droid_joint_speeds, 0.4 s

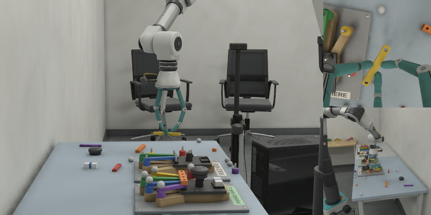R joints 60 89 -99 106 -104 53 -13, 299 -460 102, 0 -1 -100, -82 -57 0, 16, tips 0 -15 199, 12 8 198, -11 8 199. Torso joints 533. Base. Camera 1353 867 458, -60 -78 -16, -79 61 0

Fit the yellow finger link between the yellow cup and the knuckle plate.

[0.31, -0.40, -0.21, -0.12, -0.03, 0.12, 0.46, 0.99, 0.000, 0.000, 0.000, 0.000, 0.000, 0.000, 0.000, 0.000, 0.000, -0.001, 0.000, 0.000, 0.000]
